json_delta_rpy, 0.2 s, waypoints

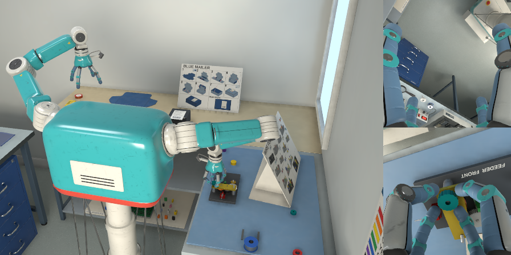R 321 -334 78, 0 1 -100, 50 -86 -1, 31, tips 0 -23 124, 22 0 124, 0 22 123, -22 0 124. L 416 308 486, 0 0 -100, 0 -100 0, 126, tips 0 73 123, 73 0 123, 0 -73 123, -73 0 123. Base. Camera -1081 -575 1175, 84 21 -49, 24 -97 0

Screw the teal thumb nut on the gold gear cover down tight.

{"right": {"position": {"x": -0.3, "y": 0.0, "z": -1.2}, "rotation": {"roll": 0.2, "pitch": 0.2, "yaw": 26.0}, "index": {"index_x": -0.1, "index_y": 0.0, "index_z": 0.0}, "middle": {"middle_x": 0.0, "middle_y": 0.1, "middle_z": 0.0}, "ring": {"ring_x": 0.1, "ring_y": 0.0, "ring_z": 0.0}}, "left": {"position": {"x": -0.2, "y": 0.2, "z": -0.2}, "rotation": {"roll": 0.1, "pitch": -0.1, "yaw": 0.2}}, "base": {"forward": -0.1, "left": 0.0, "turn_left": 0.0}}
